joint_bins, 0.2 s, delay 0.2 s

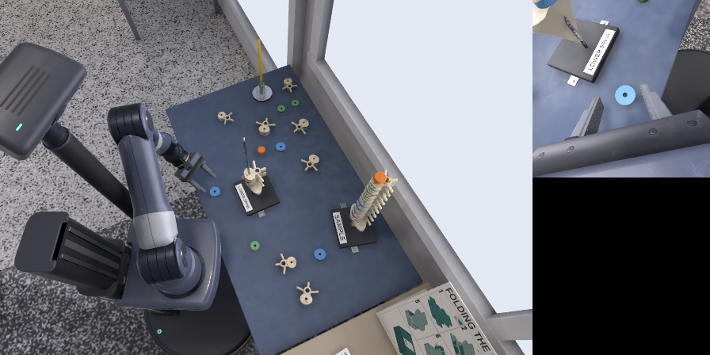R joints -103 62 91 -34 63 157, 92 355 69, 59 -32 -74, -47 -88 0, 60. Torso joints 535. Base. Camera 371 -187 1287, -4 42 -91, 100 3 -3

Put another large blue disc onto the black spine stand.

131 137 126 124 122 132 139 128 128 128 128
